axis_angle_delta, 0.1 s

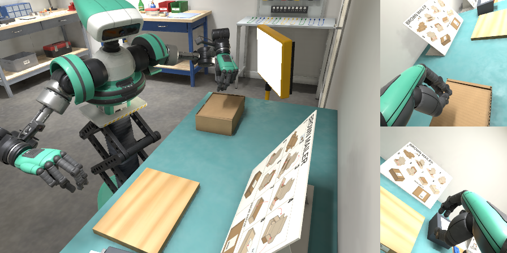R 540 -467 173, 52 20 -83, 77 31 56, 30, tips 15 24 124, 24 69 125, 6 70 125, -10 40 66, -21 39 59. L 492 199 172, -5 -18 -98, -87 50 -5, 0, tips 16 -42 119, 24 -47 124, 5 -46 123, -10 -42 58, -22 -41 53. Base. Camera 1074 -627 616, -58 62 -53, 75 66 -5

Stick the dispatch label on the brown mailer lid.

right position: -0.1 -6.1 0.0; rotation: 0.30 -0.89 0.34 1.5; gripper: 3.0; thumb: 0.0 0.0 0.0; index: 0.0 0.0 0.0; middle: 0.0 0.0 0.0; ring: 0.0 0.0 -0.1; little: 0.0 0.0 0.0
left position: 0.0 0.0 0.0; rotation: 0.94 0.33 -0.03 0.1; thumb: 0.5 -2.9 -1.7; index: -0.5 1.6 -0.9; middle: -0.2 1.4 -1.0; ring: 0.0 -0.1 -0.2; little: 0.0 -0.1 -0.2
base: 0.0 0.0 0.0
